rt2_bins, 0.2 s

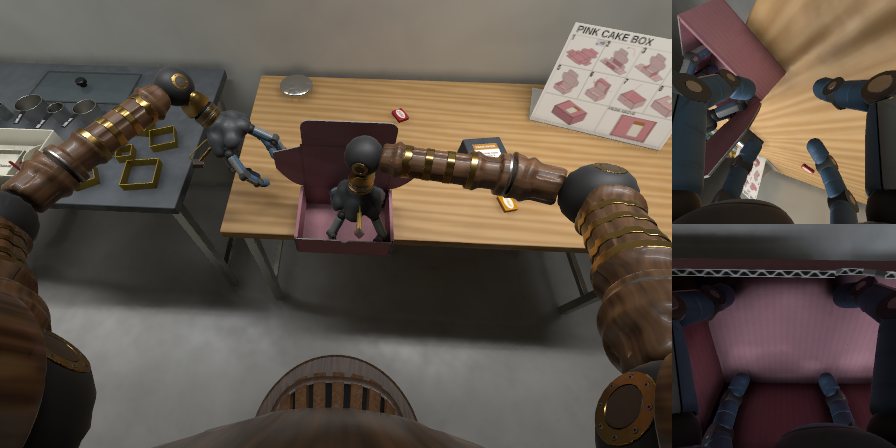R 569 -29 21, 1 1 -100, 70 71 1, 140, tips 0 -80 178, 79 0 179, 0 80 179, -79 0 179. L 675 218 128, -14 -63 -77, -4 78 -63, 90, tips 0 55 179, 54 0 179, 0 -54 179, -55 0 179. Base. Camera 100 6 810, 51 2 -86, 5 -100 0

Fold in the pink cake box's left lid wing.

0 128 128 128 128 128 128 72 128 128 128 129 128 128 128 128 128 128 128 128 115 126 127 123 124 130 138 128 128 128 128 128 128 128 128 128 128 128 128 128 128 128
